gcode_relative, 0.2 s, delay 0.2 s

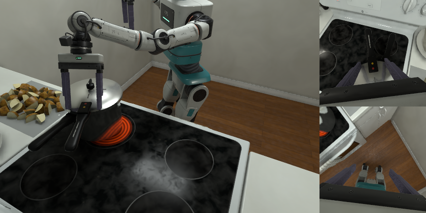R 371 30 276, 0 0 -100, 0 -100 0, 128. L 644 547 180, 15 44 -88, 95 -31 1, 90. Camera 594 1131 599, -28 -74 -62, -94 33 2

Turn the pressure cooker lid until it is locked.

T2 G91 G1 X0.6 Y0.4 Z0.2 A0.5 B0.1 C-0.6 S128.0
